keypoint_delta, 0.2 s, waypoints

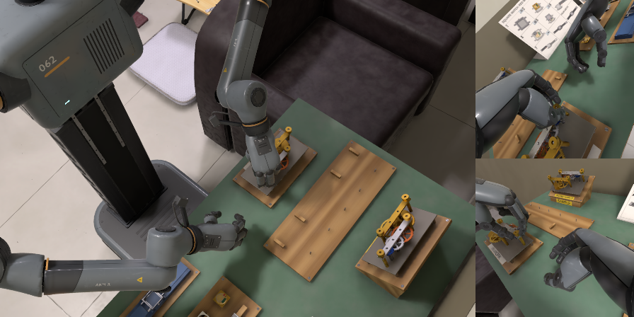R -101 1095 420, 7 74 67, 95 16 -28, 30, tips 17 23 123, 26 70 125, 6 70 125, -15 71 121. L -15 1069 518, 1 100 -3, -34 3 94, 10, tips 22 -33 123, 25 -61 124, 6 -58 124, -13 -42 57. Base. Camera 1158, -6 88 47, 100 7 0

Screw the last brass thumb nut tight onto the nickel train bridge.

R499500500497499501505500499t500500500i500500500m500499500r500500500 L498500498492499500515499503t500502499i500498500m500498500r500500500 B500500500
